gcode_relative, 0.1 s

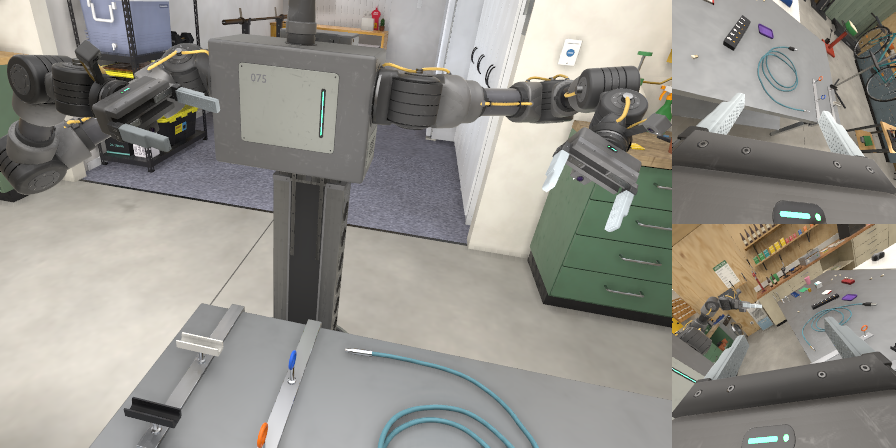R 434 -52 334, 15 98 -8, 95 -17 -27, 106. L 317 549 258, 80 -33 -50, -12 -91 39, 104. Camera 977 284 514, -86 -16 -48, -22 97 7

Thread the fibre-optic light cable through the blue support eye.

T1 G91 G1 X7.7 Y11.5 Z-9.4 A-2.1 B-0.3 C0.7 S98.0
T2 G91 G1 X16.1 Y-12.5 Z-13.5 A2.2 B0.8 C-4.2 S94.0
